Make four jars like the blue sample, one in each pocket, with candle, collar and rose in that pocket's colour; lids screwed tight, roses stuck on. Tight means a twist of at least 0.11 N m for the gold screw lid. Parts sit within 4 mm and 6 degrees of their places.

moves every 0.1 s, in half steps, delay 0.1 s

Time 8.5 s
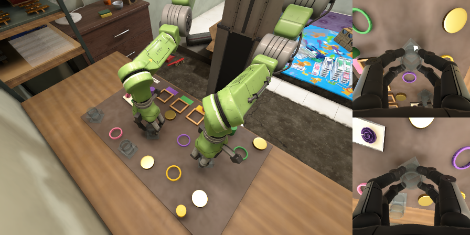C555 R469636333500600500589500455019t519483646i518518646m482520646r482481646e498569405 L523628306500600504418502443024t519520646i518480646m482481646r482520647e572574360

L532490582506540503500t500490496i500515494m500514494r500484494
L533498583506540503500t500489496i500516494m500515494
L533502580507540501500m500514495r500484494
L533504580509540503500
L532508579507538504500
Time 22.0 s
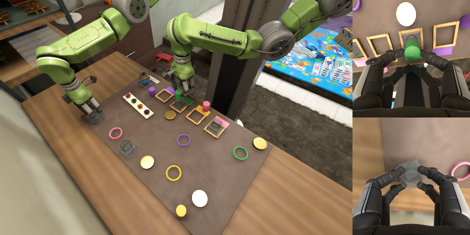C555 R402636355500600500583500444023t519481646i518520646m482519646r482482647e460552401 L502628373501600500439500579026t518522646i518481646m482495646r482506646e578575376

L503532500
L501518501
L501506501
hold
hold
R510474501500504500500 L503498500t500494499i500508498m500508497r500492497
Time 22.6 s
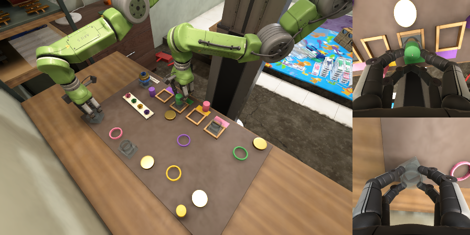C555 R402636355500600500583500444023t519481646i518520646m482519646r482482647e460552401 L501631373500600500439500579026t518522646i518481646m482495646r482506646e578577376

R521452501499506499500 Lt500499500i500501500m500501500r500499500
R545442499500510497500t500508497i500488496 Lt500501500i500499500m500499500r500501500
R569444501500512497500t500509497i500486495m500487496r500514495 L504498501t500501500i500498500m500499500r500501500
R588450499500514497500t500510496i500484494m500486495r500516494 Lt500502499i500498499m500498499r500502499
R595460500501514496500t499511496i500483494m500485495 L503496497t500502499i500497499m500498499r500503499
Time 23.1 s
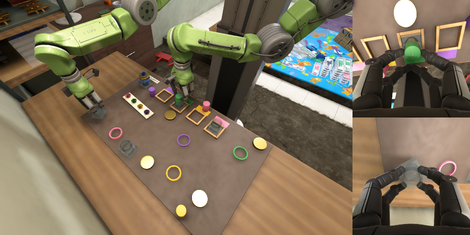C555 R412624355501600500578499438023t519481646i518520646m482519646r482482647e472559407 L502631373500600500439500579030t518525646i518479646m482493646r482508646e578577376

R596468499501512496500 L503482480500498500500t500508500i500492500m500487500r500513500
R596472499501512496500 L502468458500494500500t500513501i500487501m500476501r500523501
R599476499501514496500 L501470428500492500500t500510501i500491501m500478501r500521501
R599480499501514496500 L500482405500494500500t500504500
R599484499503514494500 L500492391499494501500t500498500m500494500
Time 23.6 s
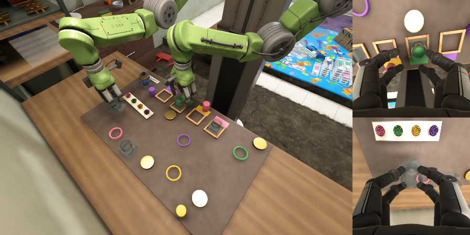C555 R439617355504600499569497428022t519482646i518520646m482519646r482483646e487564413 L501626359500600501435500576054t518537647i518467647m482470647r482531647e576575374

R599488499503512494500 L502496387497492500500t500496500
R602490499501512496500 L502498384497492500500
R603492500501514496500 L500500385497492500500
R600494500501514496500 L502502387499494501500
R600498500501512496500 L502502387499494501500
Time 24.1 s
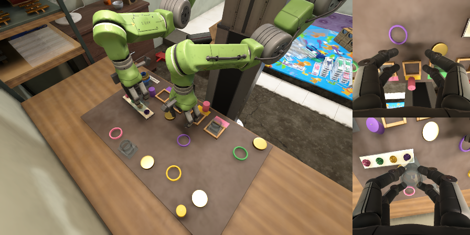C555 R465614354506600500560496420022t518482646i518520646m482519646r482483646e499567420 L501625328500600501430499572050t518533647i518467647m482468647r482533647e568573366

R600502500501512496500 L500504385497492500500
R600506500501514496500 L500504385497492500500
R600510500503514494500 L500506385499492499500
R599514502503512494500 L500508385497494500500
R595518500501512496500 L499508387499494501500
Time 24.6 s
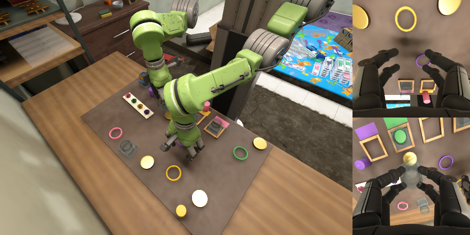C555 R489616354509600501551496414022t518482646i518520646m482519646r482483646e507572426 L501627301501600501426500567050t518533647i518467647m482468647r482533647e558568350

R593526502501514496500 L500508388499492501500
R591536502501514496500 L499506387497492500500
R583544500501512496500 L499508390497492500500
R565548502501512496500 L499508404496492501500
R544544501501512496500 L501506425497494503500
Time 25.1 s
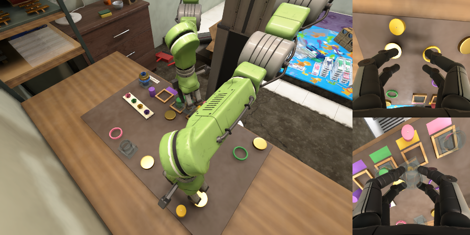C555 R513626354512599501539497408022t518482646i518520646m482519646r482483646e512578429 L501630269501600501421500562050t518533647i518467647m482468647r482533647e548556329

R523528503500508497500 L498502459499496501500
R509508503 L497498489
L499498504497500500500
hold
hold
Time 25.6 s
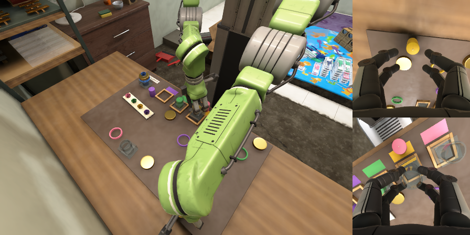C555 R516630354513599501536496407022t518482646i518520646m482519646r482483646e512579430 L501631264500600500420500560050t518533647i518467647m482468647r482533647e547552324

hold
hold
R499498501
R499500501 L501496504
R499500501
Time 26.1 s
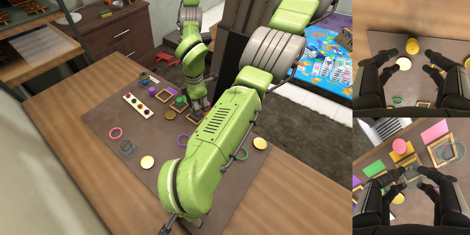C555 R516630354513599501536496407022t518482646i518520646m482519646r482483646e512579430 L501631263500600500420500560050t518533647i518467647m482468647r482533647e547553324

hold
hold
R499506501 L500522506t500497500i500503500m500503500r500497500
R499512501500502500500 L499542507t500495500i500505500m500505500r500495500
R492510500 L500540506t500495500i500505500m500505500r500495500
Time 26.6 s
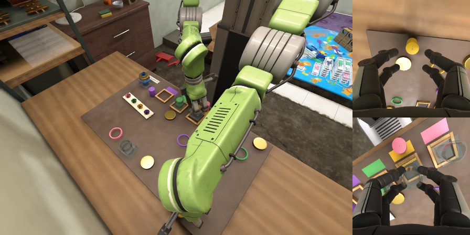C555 R515632354513599501536496407022t518482646i518520646m482519646r482483646e512580430 L501634264500600500420500560047t518532647i518468647m482469647r482532647e546553324

R487504502 L500522503t500495500i500505500m500505500r500495500
R494502503499500507500 L500508503t500495500i500505500m500505500r500495500
R506504503499500516500 L501500504t500495500i500505500m500505500r500495500
R509506503497500520500 L501498504t500495500i500505500m500505500r500495500
R509508503499500518500 Lt500495500i500505500m500505500r500495500
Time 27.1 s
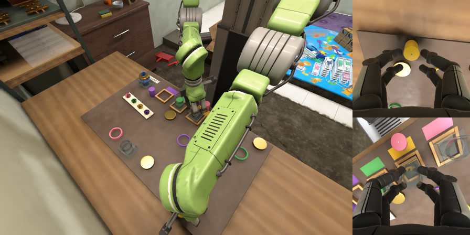C555 R515633354505600500535498406022t519482646i518520646m482519646r482483646e513580430 L501638264500600500420500560030t518523647i518477647m482477647r482523647e545552323

R507510501 Lt500495500i500505500m500505500r500495500
R506512503 Lt501500500i500501500m500505500r500495500
R503506503499500501500 Lm500505500r500495500
R503500503 Lm500505500r500495500
Lm500505500r500495500
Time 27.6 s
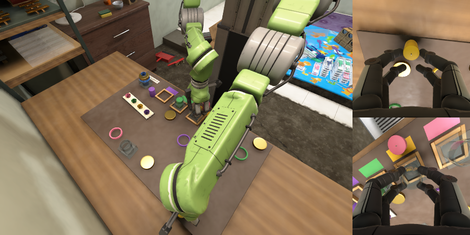C555 R516636354500600500535500406022t518482646i518520646m482519646r482483646e513580431 L501639264500600500420500560029t519522647i518477647m482484647r482517647e545552323

Lm500506500r500495500
Lm500506500r500495500
Lm500506500r500495500
Lm500506500r500494500
Lr500494500
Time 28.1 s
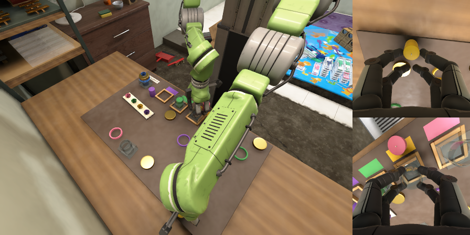C555 R516636354500600500535500406022t518482646i518520646m482519646r482483646e513581431 L501639264500600500420500560029t519522647i518477647m482492647r482509647e545552323

Lt499496499i500505498m500504498r500497498
Lt499492497i500512496m500509495r500491495
Lt500488496i500517494m500515492r500486492
Lt500487496i500518494m500515492r500485492
hold
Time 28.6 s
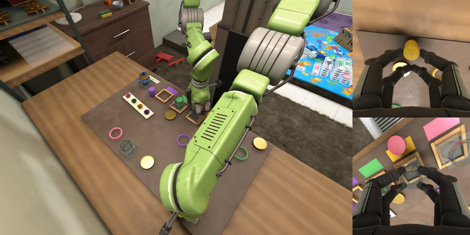C555 R516636354500600500535500406022t518482646i518520646m482519646r482483646e513581431 L501639264500600500420500560026t518521646i518479646m482495646r482506646e545552323

L503496503t500488496
R501498504
hold
hold
hold
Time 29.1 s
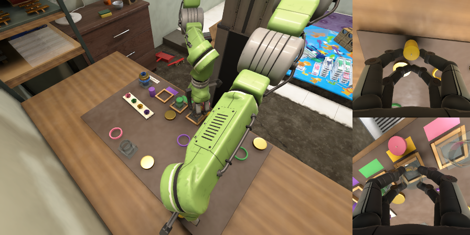C555 R516636354500600500535500406022t519482646i518520646m482519646r482483646e513581431 L501638264500600500420500560025t518520647i518479646m482495646r482506646e545553323

Rt500505498i501492497m501492497r501508497
Rt500500501i500499500m500499500r500501500
Rt500499500i500501500m500501500r500499500
Rt500499500i500501500m500502500r500499500
Rt500498500i500502500m500502500r500498500
R499492501t500497500i500502500m500502500r500498500 L501492504
R497474500t500491500i500509500m500509500r500489500 L502474510
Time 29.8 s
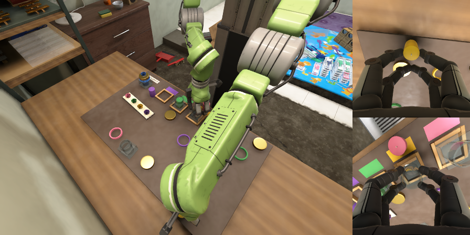C555 R516635354500600500535500406028t519479647i518523647m482522647r482480647e513580431 L501638264500600500420500560025t518520647i518479646m482495646r482506646e546553323

R493454499t500487500i500513500m500514500r500485500 L503456520
R476444488i500510500m500511500 L509448542
R456446476 L513450566
R439458465500502500500r500498500 L516458583
R429472461 L517468589
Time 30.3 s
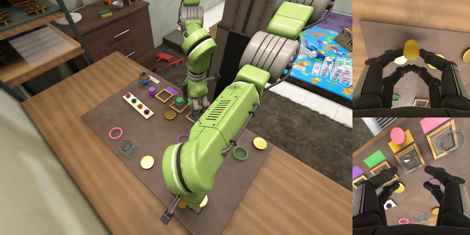C555 R508623349500600500534500406053t519465647i518535647m482535647r482465647e512577425 L503626276500600499420500560025t518520647i518479646m482495646r482506646e553562336

R422482457 L518476593i499517494
R420490456 L518482593i499517494
R420498456e473476448 L518484593i499517494e519514535
R422500457500502503500 L519486595i498517494e535524559
R422504457 L521490596i498517494
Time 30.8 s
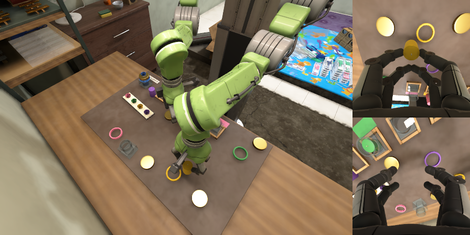C555 R487621337501600501534500406053t519465647i518535647m482535647r482465647e505571411 L508621300500600500420500560025t518520647i518479646m482495646r482506646e563568354

R422508457499502501500 L519494597i498517494
R423508456 L517490595i498517494
R423510456 L518494596i498517494
R425512457 L519496595i498517494
R425512457 L519498595i498517494
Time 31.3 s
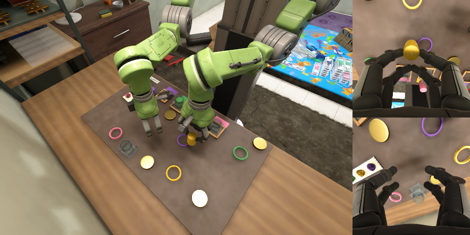C555 R468623326501600501533501406053t519465647i518535647m482535647r482465647e494565396 L512620322500600499420500561025t518520647i518479646m482495646r482506646e575572369

R423514456499502501500 L521498596i498517494
R425514457 L518498596i498517494
R436514463 L518502596i498517494
R450512471 L518504593i498517494
R473506485 L516504580i498517494
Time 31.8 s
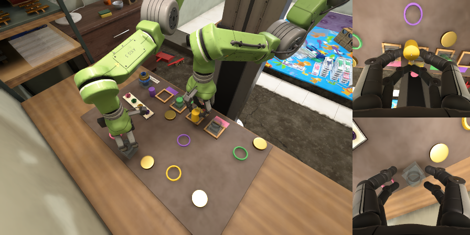C555 R449627315501600501532501405053t519465647i518535647m482535647r482465647e482552382 L517619347500600499420500560025t518520647i518479646m482495646r482506646e588573377

L513504563i498517494
L510504538i498517494
Li498517494
Li498517494
Li497517494
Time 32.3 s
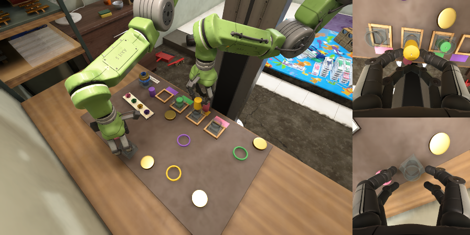C555 R447628314500600500532500405053t519465647i518535647m482535647r482465647e481551382 L519620357500600500420500560025t518520647i518479646m482495646r482506646e592574378

Li497517494
Li497517494
L500500503i497517494
Li497517494
Li497517494
